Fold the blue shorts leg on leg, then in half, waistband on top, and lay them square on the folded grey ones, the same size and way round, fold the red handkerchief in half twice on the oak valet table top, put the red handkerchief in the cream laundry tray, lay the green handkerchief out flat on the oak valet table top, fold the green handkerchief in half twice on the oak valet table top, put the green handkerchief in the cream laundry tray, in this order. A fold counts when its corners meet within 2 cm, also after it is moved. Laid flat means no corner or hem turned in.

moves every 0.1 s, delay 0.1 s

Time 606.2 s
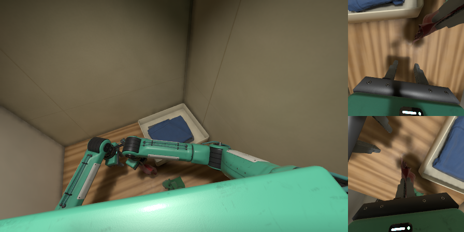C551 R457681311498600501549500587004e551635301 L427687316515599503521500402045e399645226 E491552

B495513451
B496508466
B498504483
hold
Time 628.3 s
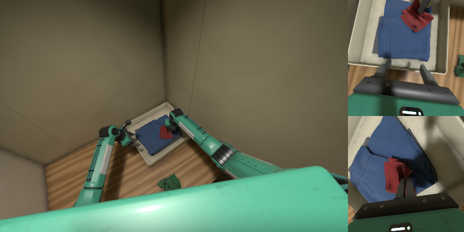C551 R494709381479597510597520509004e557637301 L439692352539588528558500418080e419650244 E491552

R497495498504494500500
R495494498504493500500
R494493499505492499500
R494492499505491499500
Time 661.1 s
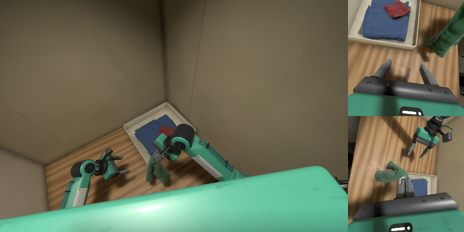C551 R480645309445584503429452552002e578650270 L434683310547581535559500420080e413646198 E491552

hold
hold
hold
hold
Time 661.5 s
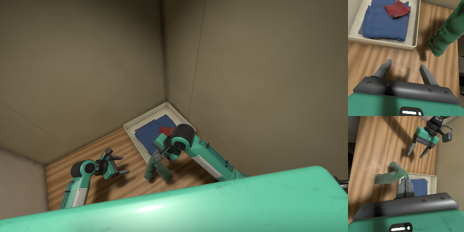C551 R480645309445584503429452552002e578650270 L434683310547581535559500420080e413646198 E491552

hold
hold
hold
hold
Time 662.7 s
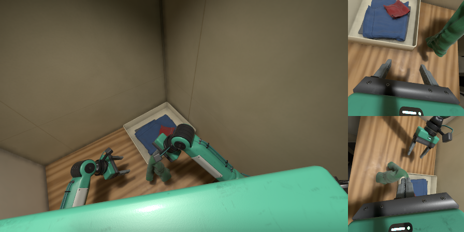C551 R480645309445584503429452552002e578650270 L434683310547581535559500420080e413646198 E491552

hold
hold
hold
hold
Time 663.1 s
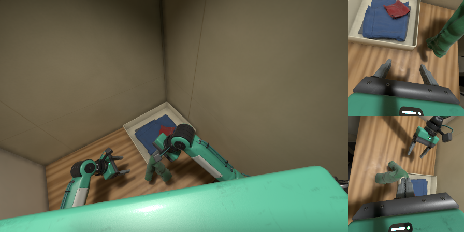C551 R480645309445584503429452552002e578650270 L434683310547581535559500420080e413646198 E491552

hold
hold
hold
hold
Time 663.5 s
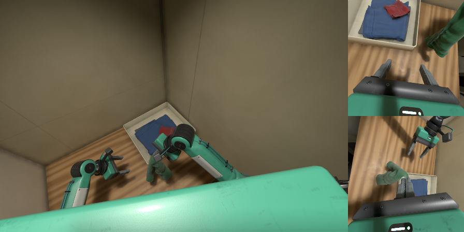C551 R480645309445584503429452552002e578650270 L434683310547581535559500420080e413646198 E491552

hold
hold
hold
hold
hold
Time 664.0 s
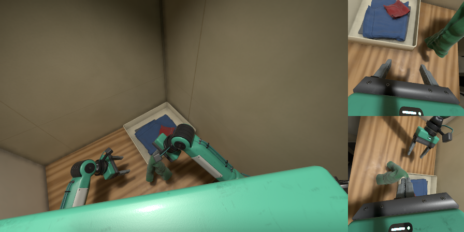C551 R480645309445584503429452552002e578650270 L434683310547581535559500420080e413646198 E491552

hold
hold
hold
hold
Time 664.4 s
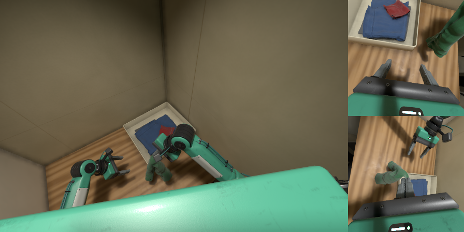C551 R480645309445584503429452552002e578650270 L434683310547581535559500420080e413646198 E491552

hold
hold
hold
B500499504
B501498513
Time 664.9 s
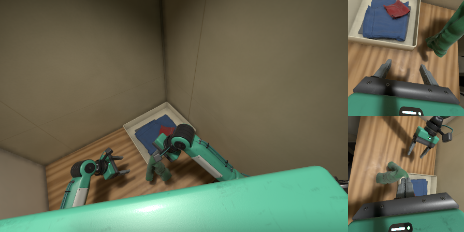C551 R480645309445584503429452552002e578650270 L434683310547581535559500420080e413646198 E491552

B501496524
B502494535
B502493545
B503491555
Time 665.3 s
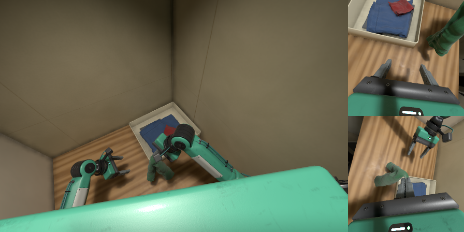C551 R480645309445584503429452552002e578650268 L434683310547581535559500420080e413646200 E491552

B503490562
B504489569
B504488575
B504487579
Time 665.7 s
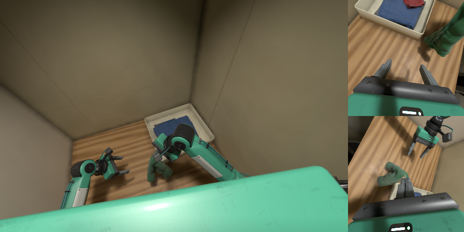C551 R480645309445584503429452552002e578650270 L434683310547581535559500420080e413646199 E491552

B505487582
B505487583
B505487581
B504487579
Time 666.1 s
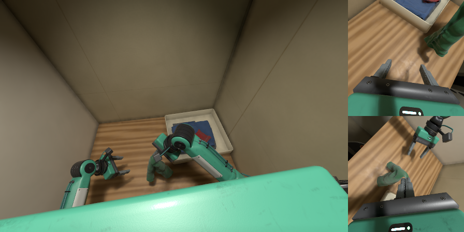C551 R480645309445584503429452552002e578650267 L434683310547581535559500420080e412646201 E491552

B504488575
R501499499 B504489571
B504490563
B503491556
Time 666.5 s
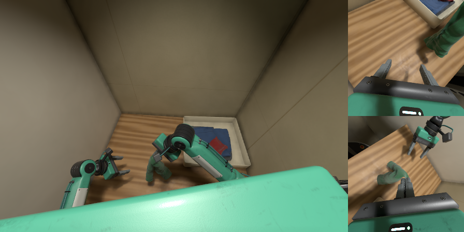C551 R480645309445584503429452552002e578650268 L434683310547581535559500420080e412646201 E491552

B502493546
B502494537
B501496526
B500498514
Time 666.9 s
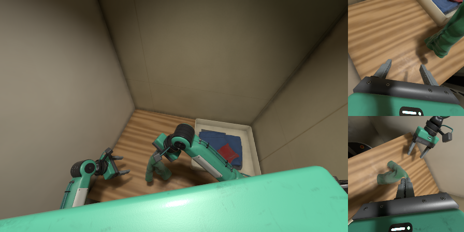C551 R480645309445584503429452552002e578650269 L434683310547581535559500420080e413646199 E491552

hold
hold
hold
hold
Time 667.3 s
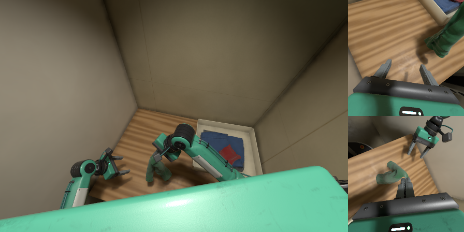C551 R480645309445584503429452552002e578650270 L434683310547581535559500420080e413646199 E491552

hold
hold
hold
hold
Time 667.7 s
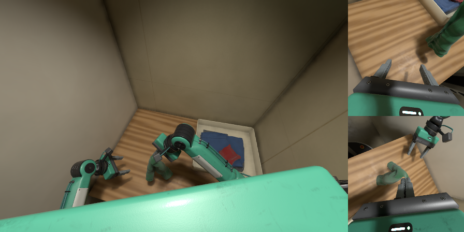C551 R480645309445584503429452552002e577650270 L434683310547581535559500420080e413646198 E491552

hold
hold
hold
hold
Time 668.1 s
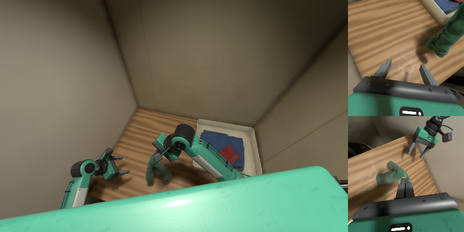C551 R480645309445584503429452552002e578650270 L434683310547581535559500420080e413646198 E491552

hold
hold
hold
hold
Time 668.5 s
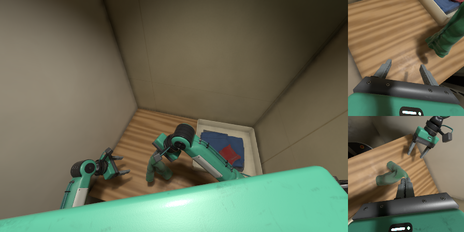C551 R480645309445584503429452552002e578650270 L434683310547581535559500420080e413646198 E491552

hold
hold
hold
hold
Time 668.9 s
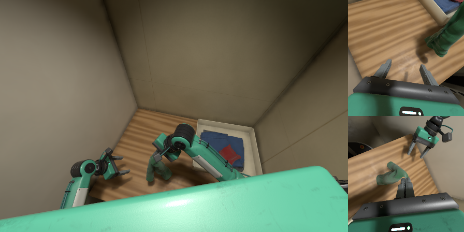C551 R480645309445584503429452552002e578650270 L434683310547581535559500420080e413646198 E491552

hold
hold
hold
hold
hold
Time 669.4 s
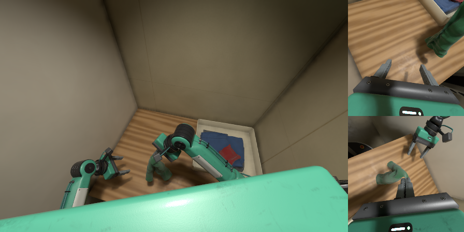C551 R480645309445584503429452552002e578650270 L434683310547581535559500420080e413646198 E491552

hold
R501499505502501499500 L502500500500499500500
R502500513504502497500 L503500501501498500500
R502500520506503496500 L504500502501497499500
R502500523507504495500 L505501502501496499500
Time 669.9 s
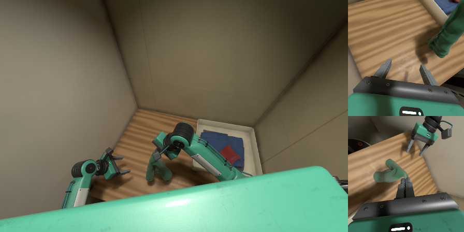C551 R480645312448585507429452552002e577649272 L435683311546581536561501421080e414646198 E491552

R502500526508505494500 L506501502501496499500
R502500527509505494500e494496514 L506501502501496499500
R503500528509505494500e494496514 L505501502501496499500
R503500528509505494500e495495515 L505502502501496499500
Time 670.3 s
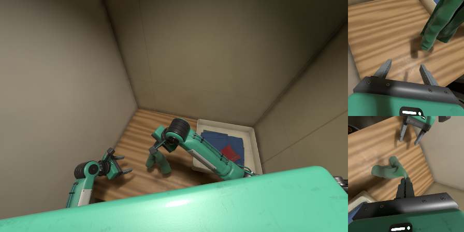C551 R481645324456587520428452551002e575648278 L437684312546580540565500424080e418647197 E491552

R503500528509505494500e496495516 L506501503501495499500
R503500528509505494500 L506501503501495499500
R503500528509505494500 L506501503502496499500
R503499528509505494500 L506501502502496499500
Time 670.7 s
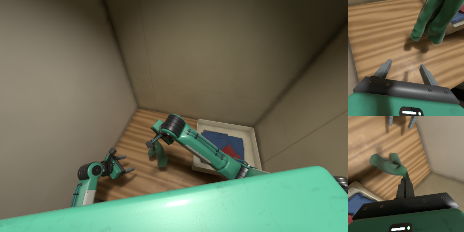C551 R482646337467587535428452550002e573645286 L439685313544578545571500429080e423648196 E491552

R502499528509505494500 L505501502501496499500
R502499527509505494500 L505501502501496499500
R503499527509505494500 L505501503501496499500
R503499527509505494500 L506502502501495499500
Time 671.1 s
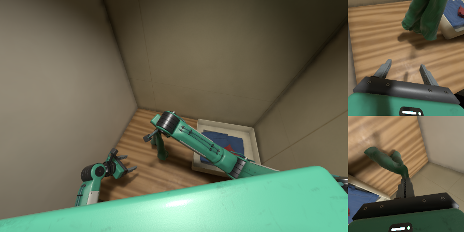C551 R482646348476585547427453549002e572642291 L441685315543577548574500433080e426648196 E491552

R503498527509505494500e493494511 L506501502501495499500
R503498527509505494500e492494510 L506501502501496499500
R502499527509504494500 L505501503501496500500
R503499528509504494500 L505502503502496500500
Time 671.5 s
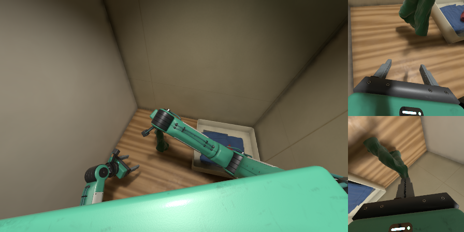C551 R483646361489579560426453548002e568639297 L443687316540575552579500439080e432649195 E491552

R503498527508505495500 L505501503502496499500
R503498526508505495500 L505501502501496499500
R502498524508505495500 L505501502501496499500
R502498521507504495500 L505501501501496499500
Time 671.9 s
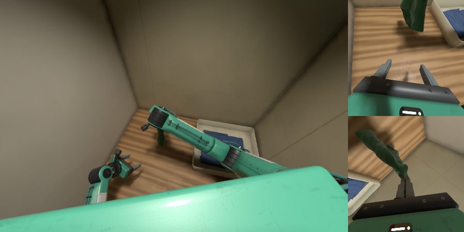C551 R484646371498573568426453548002e566637301 L445687317538574555582500443080e435649195 E491552

R502498516506503496500 L503500501
R502498511504502497500 L502500500500498500500
L502500500
R501499501501500500500
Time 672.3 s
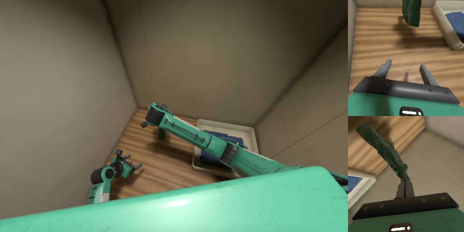C551 R484645378505568573425454548002e564635304 L446688318536574557584500446080e438649194 E491552

hold
hold
hold
hold
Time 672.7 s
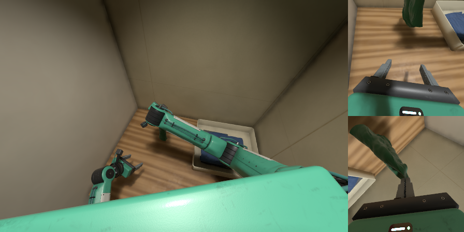C551 R484645378505568573425454548002e564634305 L446688318536574557584500446080e439649195 E491552

hold
hold
hold
hold
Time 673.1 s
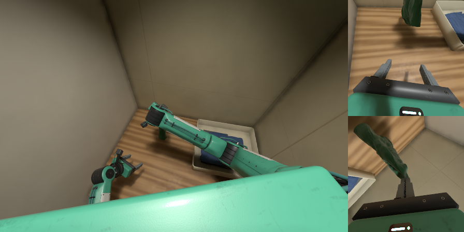C551 R484645378505568573425454548002e564634305 L446688318536574557584500446080e439649195 E491552

hold
hold
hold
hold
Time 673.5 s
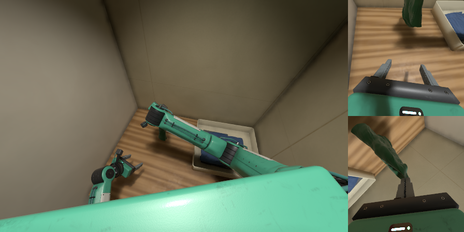C551 R485645378505568573425454548002e564634305 L446688318536574557584500446080e439649195 E491552

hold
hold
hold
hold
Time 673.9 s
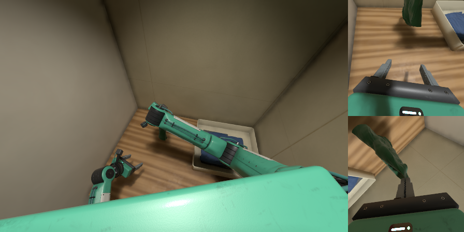C551 R485645378505568573425454548002e564634305 L446688318536574557584500446080e439649195 E491552

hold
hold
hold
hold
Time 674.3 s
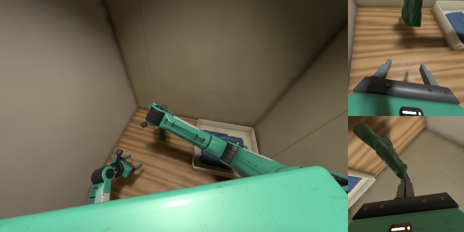C551 R484645378505568573425454548002e564634305 L446688318536574557584500446080e439649195 E491552

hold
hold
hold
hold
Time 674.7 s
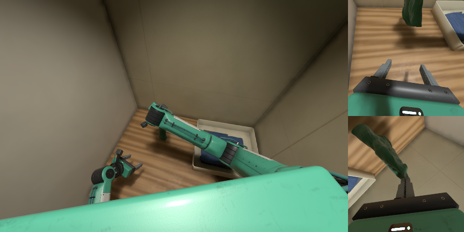C551 R484645378505568573425454548002e564634305 L446688318536574557584500446080e439649195 E491552

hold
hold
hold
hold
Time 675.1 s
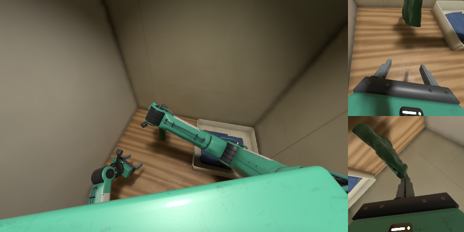C551 R484645378505568573425454548002e564634305 L446688318536574557584500446080e439649195 E491552

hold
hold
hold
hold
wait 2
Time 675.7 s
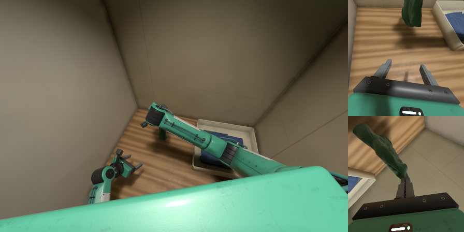C551 R484645378505568573425454548002e564634305 L446688318536574557584500446080e439649195 E491552

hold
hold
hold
R499499496500497500500 L501499498501500499500
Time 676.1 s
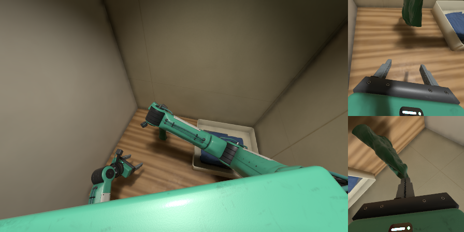C551 R484645378505568573425454548002e564634305 L446688318536574557584500446080e439649195 E491552

R497499493500493500500 L502500497502501498500
R495499490500490500500 L504501496503501498500
R493498488500488500500 L505501496503501498500e503499495
R493498487500486500500 L505501495504501498500
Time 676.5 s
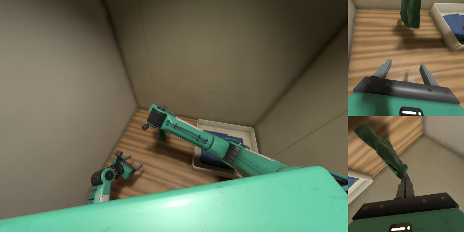C551 R482645375495568573420454538002e568635304 L447688317539570559584499445080e439648192 E491552

R493498487500485500500 L505501496504501498500
R493498487500485500500 L505501495503501498500
R493499486500485500500 L505501496504501497500
R493498485500485500500 L504501495504501497500
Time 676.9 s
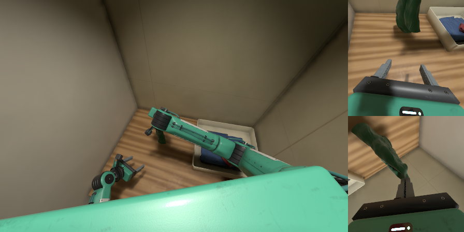C551 R479645370482568571414454522002e573634304 L449689316542567562583500444080e439647190 E491552

R493498486500486500500 L504501495504501498500
R493498486500486500500 L505501495503502498500
R492499485499485500500 L506502495503502497500
R493499485499485500500 L505501496504501497500
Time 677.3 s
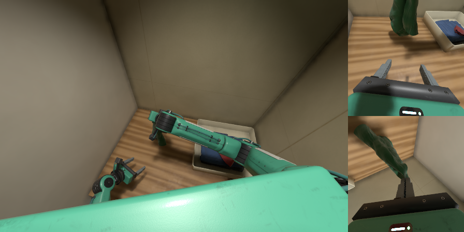C551 R476644364466568565411454501002e581632305 L451690314546561564581499442080e436646187 E491552

R493498486500485501500 L505501495504501497500
R493498485500485501500 L505501495504501498500
R493499485500485500500 L505501495504501498500
R493499485500485500500 L504501495504501497500
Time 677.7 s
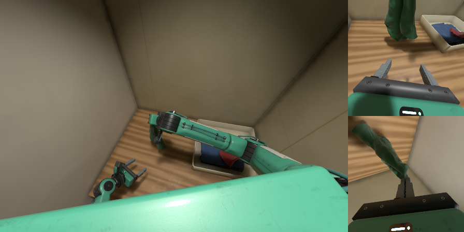C551 R472644358452568556413454482002e586629307 L453691312549556567581500441080e435644184 E491552

R493498485500485500500e509494504 L504502495503502497500
R493498484500485500500 L504502495503502498500
R494498484500486500500 L505501496504501498500
R494498485500486500500 L505501495504501497500
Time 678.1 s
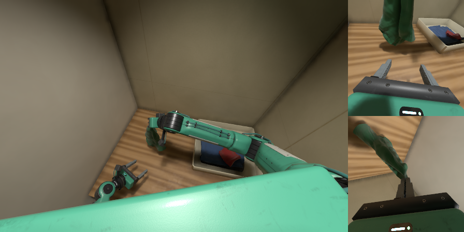C551 R469643352442568545419454464002e590626309 L455691311553550569579500439080e433644183 E491552

R494498485500485500500 L505501495504501497500
R494499485499485500500 L505501495504501497500
R494498485499485500500 L505501495503502498500
R495499485500487500500 L504501495503502498500
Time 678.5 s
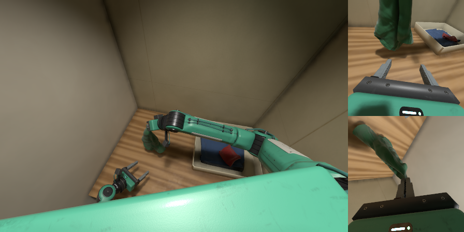C551 R467643346434568531428454448002e593622313 L457692309556545570578500438080e432643181 E491552

R496498487500489500500 L503500496503501498500
R496499489500491500500 L503500497503501498500
R497498493500493500500 L502500497
R499499496 L501500498
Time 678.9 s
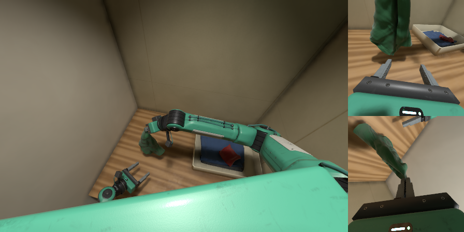C551 R465643342430568522436454438002e594619315 L458693308558541571577500436080e431642181 E491552

hold
hold
hold
hold
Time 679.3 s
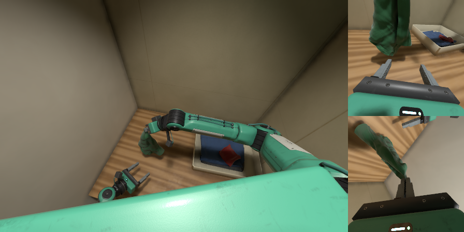C551 R465643342430568521437454438002e594618315 L458693308558541571577500436080e431642180 E491552

hold
R499499499
hold
hold
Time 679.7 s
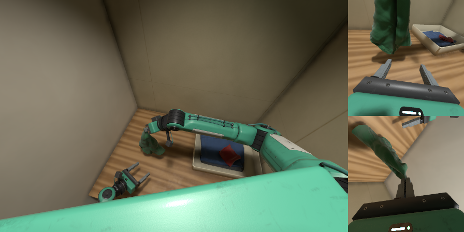C551 R465643342430568521437454438002e594618315 L458693308558541571577500436080e431642181 E491552

hold
hold
hold
hold
